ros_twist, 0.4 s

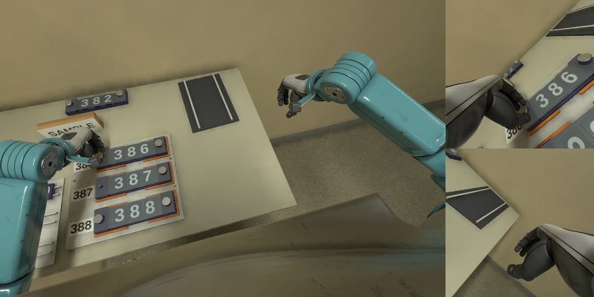R 454 -288 97, -1 0 -100, 100 0 -1, 30, tips 15 24 124, 21 69 126, 4 69 125. L 468 253 47, 2 0 -100, -100 0 -2, 16, tips 15 -31 124, 21 -62 125, 3 -61 125. Base. Camera 134 -16 556, 46 -12 -88, -25 -97 0

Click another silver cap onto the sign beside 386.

right_twist: {linear: {x: 0.000, y: 0.000, z: 0.000}, angular: {x: 0.00, y: 0.00, z: 0.00}}
right_gripper: {position: 0.030}
right_thumb: {thumb_x: 0.000, thumb_y: 0.000, thumb_z: 0.000}
right_index: {index_x: 0.000, index_y: 0.000, index_z: 0.000}
right_middle: {middle_x: 0.000, middle_y: 0.000, middle_z: 0.000}
left_twist: {linear: {x: 0.000, y: 0.000, z: 0.002}, angular: {x: 0.00, y: 0.00, z: 0.00}}
left_gripper: {position: 0.022}
left_thumb: {thumb_x: 0.001, thumb_y: 0.012, thumb_z: 0.002}
left_index: {index_x: 0.000, index_y: -0.015, index_z: 0.001}
left_middle: {middle_x: 0.000, middle_y: -0.013, middle_z: 0.002}
cmd_vel: {linear: {x: 0.000, y: 0.000}, angular: {z: 0.000}}
